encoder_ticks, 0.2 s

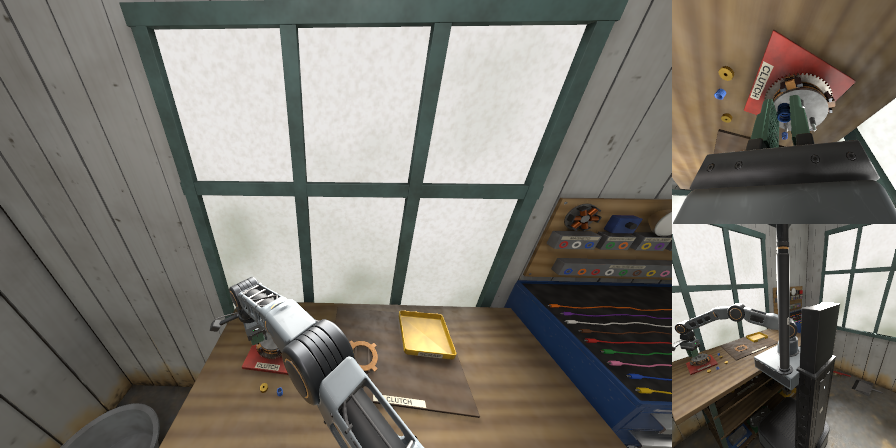R joints -45 63 48 0 69 102, 499 444 119, 1 1 -100, 84 55 1, 17. Torso joints 574. Base. Camera 32 170 771, 89 3 -46, 4 -100 0
1533,2762,2589,2048,2836,3209,17,574,0,0,2048

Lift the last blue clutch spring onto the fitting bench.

1490,2729,2714,2048,2743,3135,11,574,0,0,2048
